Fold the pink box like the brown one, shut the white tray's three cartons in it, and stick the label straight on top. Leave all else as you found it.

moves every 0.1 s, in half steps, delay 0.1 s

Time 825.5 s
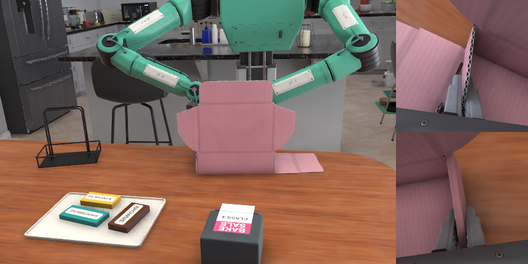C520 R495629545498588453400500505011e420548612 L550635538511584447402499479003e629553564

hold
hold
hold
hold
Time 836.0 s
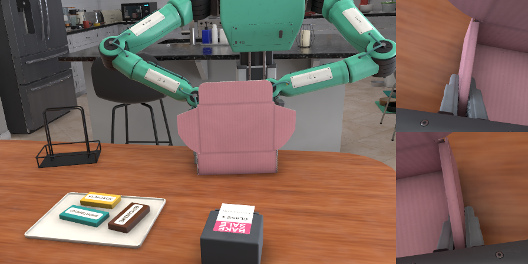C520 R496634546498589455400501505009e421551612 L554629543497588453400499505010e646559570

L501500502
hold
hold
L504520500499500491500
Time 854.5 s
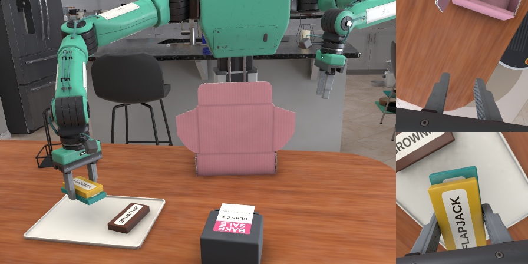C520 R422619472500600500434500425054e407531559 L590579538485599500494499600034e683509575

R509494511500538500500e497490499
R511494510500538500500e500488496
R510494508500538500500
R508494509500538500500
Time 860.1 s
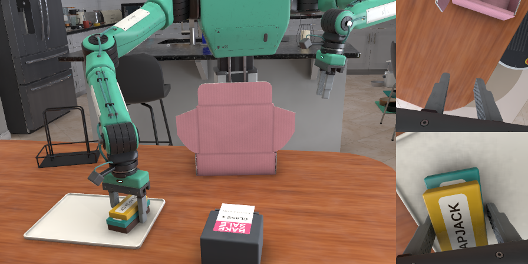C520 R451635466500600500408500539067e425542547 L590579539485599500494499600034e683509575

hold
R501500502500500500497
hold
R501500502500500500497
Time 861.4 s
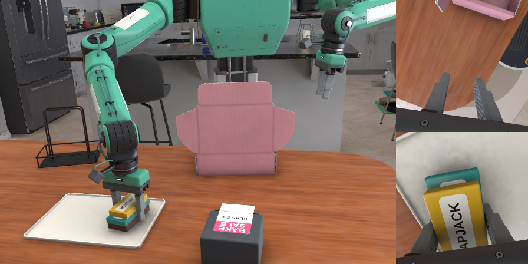C520 R451633466500600500408500539055e424541547 L590579538485599500494499600034e683509575

R500418504
R501412516500498500500
R501418535500494500500
R500436564500486500500
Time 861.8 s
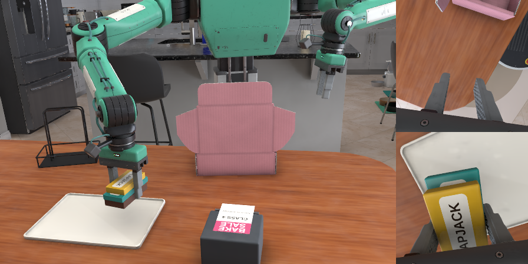C520 R451616468500600500408500538055e417532549 L590579538485599500494499600034e683510575

R497454589500480500500e434466553
R498474605500476500500e436472559
R498484610500474500500e441476561
R501492613502474499500e447480562
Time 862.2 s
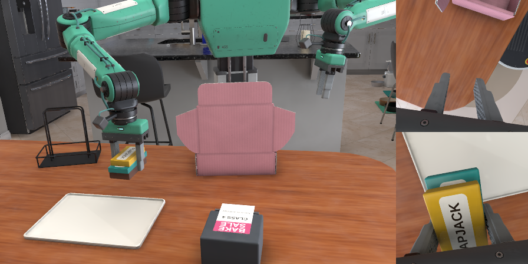C520 R450607487500600499403500524055e404525560 L590579539485599500494499600034e683509575

R499492614502474499500
R497490615502474499500
R496490614500474500500
R499492614501474502500
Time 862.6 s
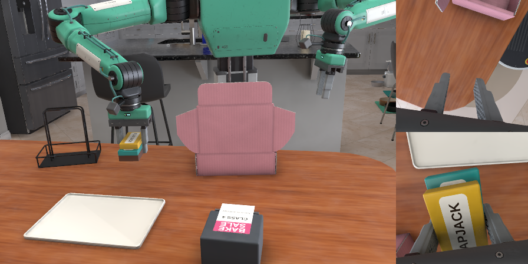C520 R450605510500600499400500506055e393522575 L590579539485599500494499600034e682509575

R499492607503476501500
R502496570
R501500528502494499500
hold
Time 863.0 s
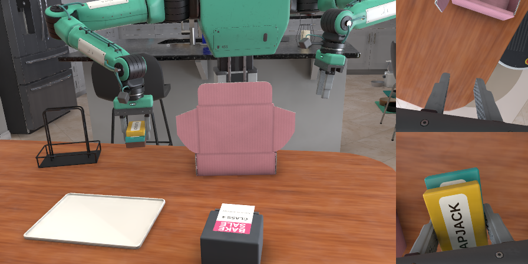C520 R450604527500600500400500493055e386520588 L590579539485599500494499600034e682509575

hold
hold
hold
B498503498
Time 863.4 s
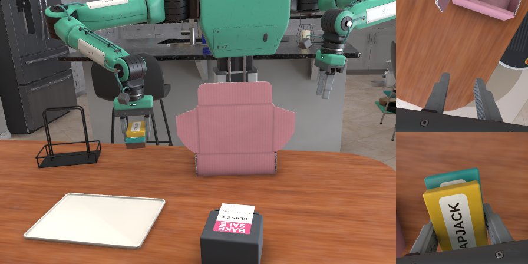C520 R450604527500600500400500492055e386520588 L590579538485599500494499600034e682509575

B491513492
R502498503 B482526483
B474538476
B470544472
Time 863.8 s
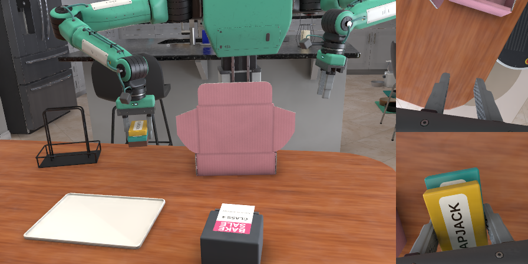C520 R453604538501600501400501497055e392520602 L594579543486599501498499600034e688509576

R505496504498500501500 B469546471
B473541473
B479531480
B487518488
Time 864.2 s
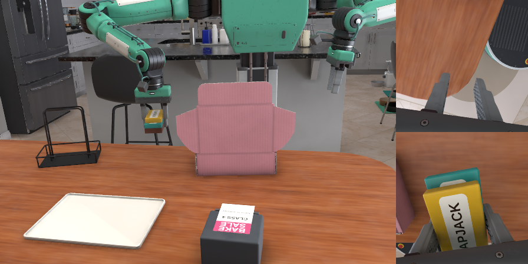C520 R462603556500600500400500504055e403520621 L603579552485599501505499600034e697509577

hold
hold
hold
hold
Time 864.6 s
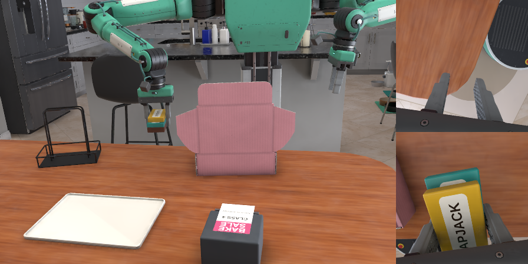C520 R462604559500600500400500505055e407520627 L603580552486599502506499600034e699510577

hold
hold
hold
hold
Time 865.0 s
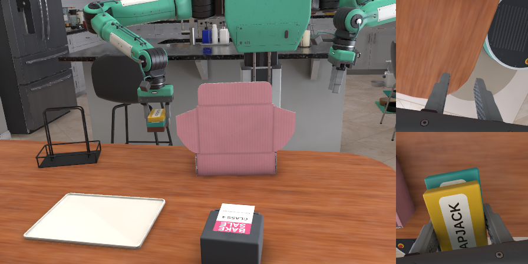C520 R462604559500600500400500505055e406520628 L603579553485599502506499600034e699509577

hold
R501500502
R507498503
R542498495
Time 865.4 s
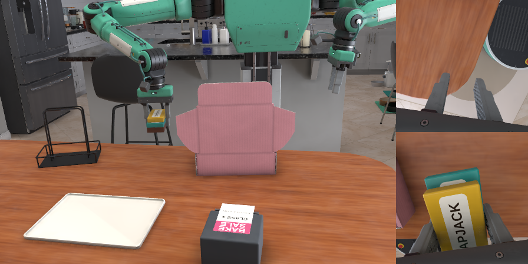C520 R462604559500600500400500505055e407520628 L603579553486599502506499600034e699509577

R584498487
R610500483
R614498482
R610498483e545516410
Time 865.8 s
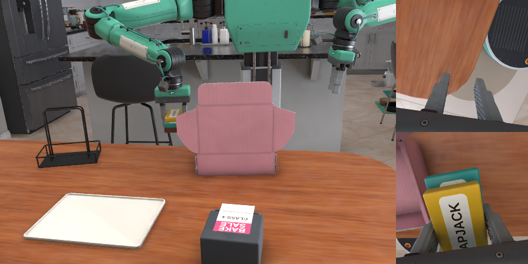C520 R479604556500600500400500505055e410523617 L603579553486599502506499600034e699509577

R609498485e553512408
R611498484
R610498483
R609500481
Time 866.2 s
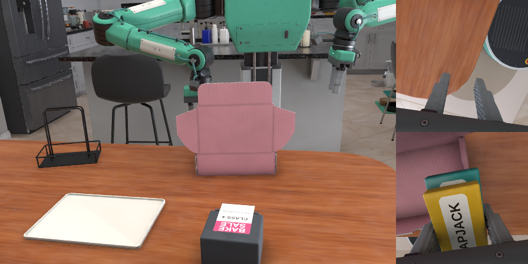C520 R502604553500600500400500505055e421528598 L603579553486599502506499600034e699509577

R605504483
R588520482
R564538478e558524454
R532556480e538522474
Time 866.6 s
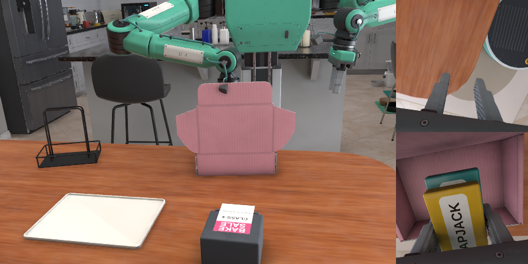C520 R522606548499600500400499505055e436534583 L603579553485599502506499600034e699509577

R509566485e522526491
R496572490e513526499
R498574497
R498576501
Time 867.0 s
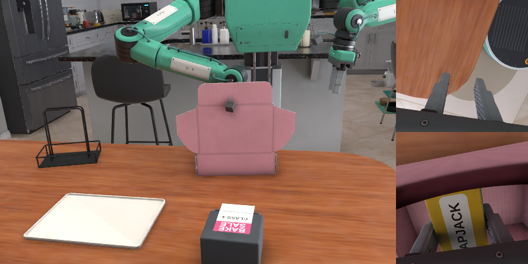C520 R525621545500600500400500505055e442540579 L603579553485599502506499600034e699509577

R499570503
R499556503
R499538503
R498518501
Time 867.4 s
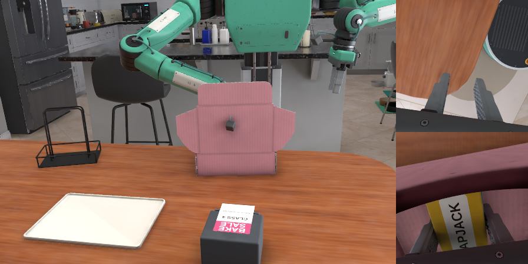C520 R525634545500600500400500505055e445548581 L603579553485599502506499600034e699509577

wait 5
R498502501
hold
hold
R498502501500502500514
hold
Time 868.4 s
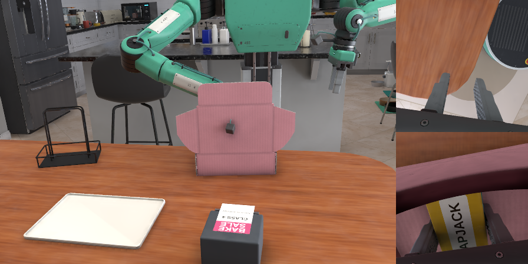C520 R525635545500600500400500505055e446548581 L603579553485599502506499600034e699509577

hold
hold
R501490502
R501464502
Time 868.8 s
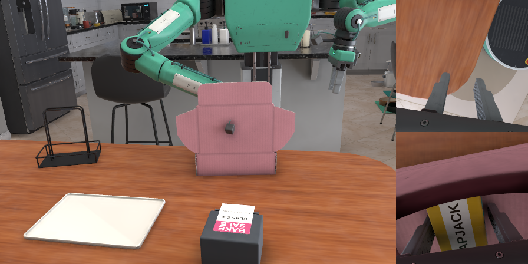C520 R525635545500600500400500506069e445548581 L603579553485599502506499600034e699509577

R500434500e486460492
R499412503e482448490
R495406503497496499497e476446496
R487408501495488496500
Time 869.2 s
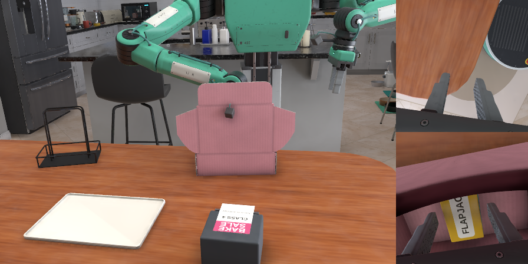C520 R525620545500600500400500505068e443542580 L603580553485599502506499600034e699509577

R475424502493480493497
R463452502489472490500
R458472501488466489497
R456482502488466489500
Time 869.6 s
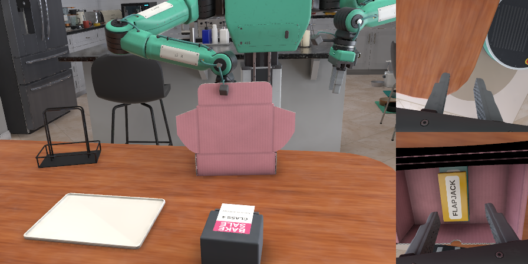C520 R519606545506600494401505489060e434533584 L603579553485599502506499600034e699509577

R458482501488466489497
R459482502486466490500
R459482502486466490497
R459482502488466489500
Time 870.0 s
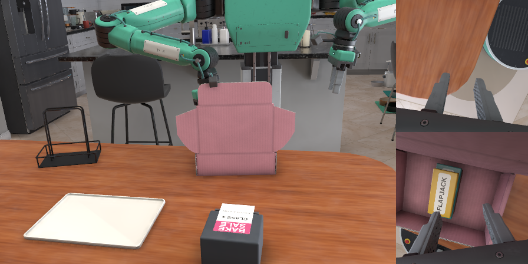C520 R510602545517598487407511464054e423530596 L603579553485599502506499600034e699509577

R459482502488466489497
R459482502485466488500e464474556
R459482502485466488497
R457480503488466489500
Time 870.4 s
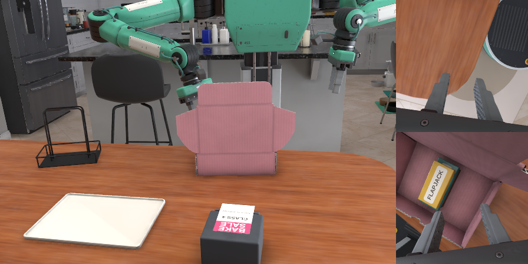C520 R500598545530594483422514439048e413524611 L603579553485599502506499600034e699509577

R458482505488466489497
R460482504488464489500
R460482504486464490497
R458480505485466488500
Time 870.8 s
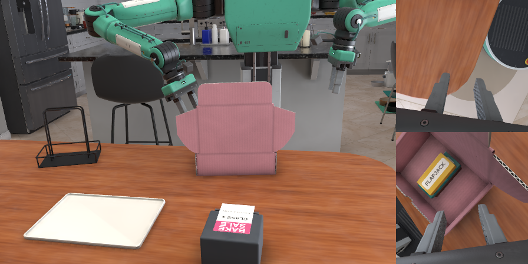C520 R493594545541590485439514422042e410522619 L603579553485599502506499600034e699509577

R458480505485466488497 L486500490
R459482507488464489500 L457498466
R458482505488464489497 L431498444
R459482502488466489500 L422496436
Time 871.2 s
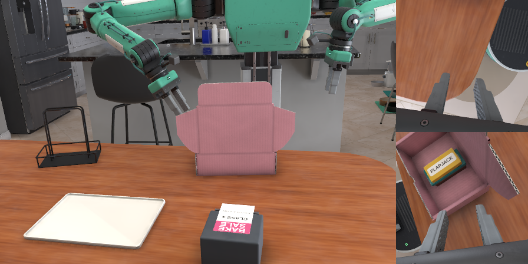C520 R484590546552585488461510408036e407520628 L597579548485599502506499600034e696509573

R460482500485466488500 L420496437497500499500
R462484493485464488500 L422496440e415494445
R472490478489468490500 L426496443e421492453
R486498452491476494500 L426498443e416494456
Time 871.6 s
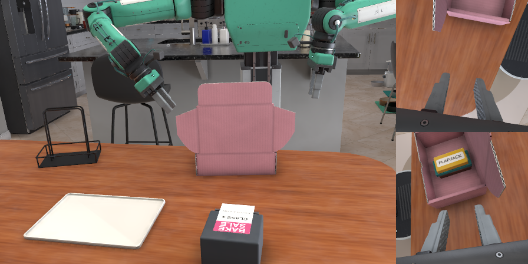C520 R475586544562578495488503401036e406520630 L579578533486599501506500600034e675509559

R500506433495486496497 L429504448
R511510424496494498497 L434510459
R515512441e524514437 L449512475
R510506470e514504465 L476506492
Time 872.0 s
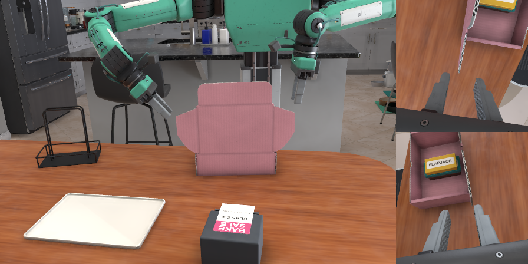C520 R475587531565576497495500400033e409524620 L565579524486599502506499600034e663510553

Re505496485 L496500500
hold
hold
hold
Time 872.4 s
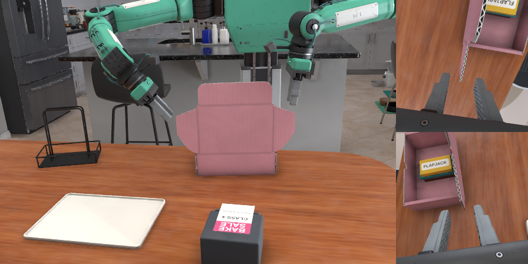C520 R476587528564576497495500400033e411524616 L564579524486599501506500600034e659511552

hold
hold
hold
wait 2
R504500502
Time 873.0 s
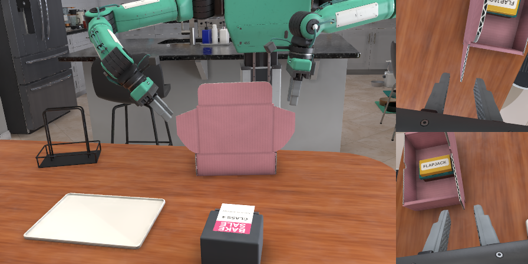C520 R476588528564576496495500400033e411524616 L564579524486599501506500600034e659511552

L503500501
hold
R502500503
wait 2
R513514501 L499518503
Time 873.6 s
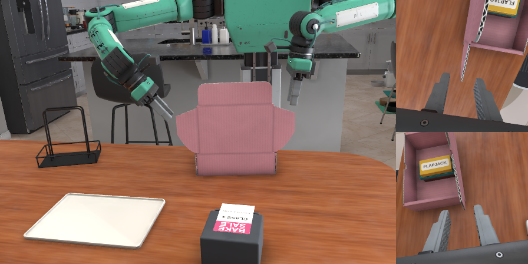C520 R476587529564576496495500400033e411524616 L564579524486599501506500600034e659511552

R524526501 L497536502
R531534500 L497544502
R528532499 L497540502
R525530503 L495540503e489510498
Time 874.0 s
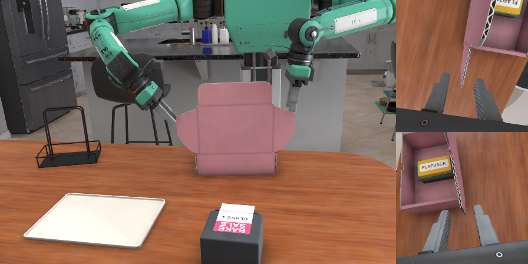C520 R480592528564576496495500400033e412526614 L563585524486599501506500600034e658514552

R525526503 L495536503
R515516502 L499522503
L502510503
R503500501
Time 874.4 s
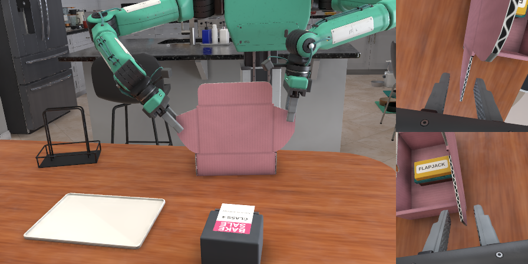C520 R484597528564576497495500400033e413528612 L562592524486599501506500600034e656517551

R503500501500500500496 L504500502500500500496
L503500501
R501500502500500500496 L503500501500500500496
L501502502500500500496
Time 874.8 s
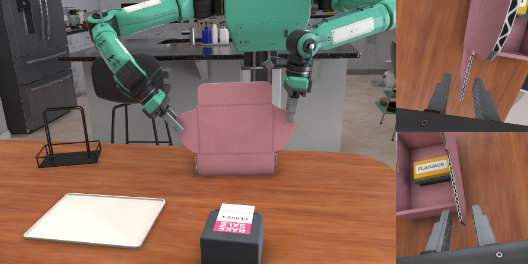C520 R484597528564576497495500400029e414528612 L562592524486599501506500600030e656517551

R501500502498500501496 L501502502500500500496
L501502502500500500496
R501500502501500502496 L502500503500500500496
L502500503500500500496
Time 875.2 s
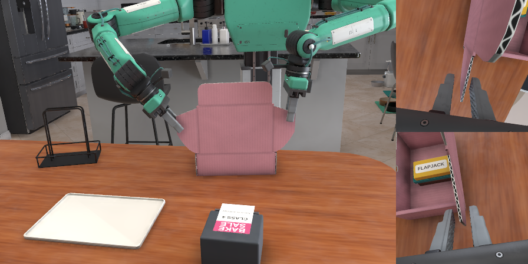C520 R484597528564577496495500400021e413528612 L562592524486599501506500600022e656517551

R504500502500500500496 L501500502498500501496
L503500501498500501496
R501500502500500500496 L504502502500500500496
R501500502 L502502503500500500496
